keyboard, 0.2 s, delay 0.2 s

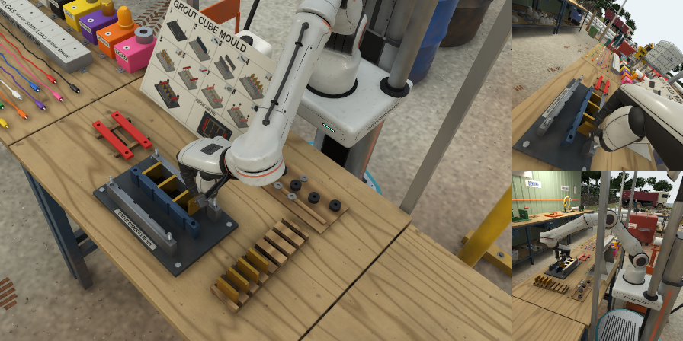R -66 890 666, -5 100 6, -67 -7 74, 0, tips 22 53 176, 24 77 178, 9 64 89, -14 60 79, -31 60 72. Base. Camera 1011, 6 77 64, 100 -7 0

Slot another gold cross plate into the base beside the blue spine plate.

> a1 f3
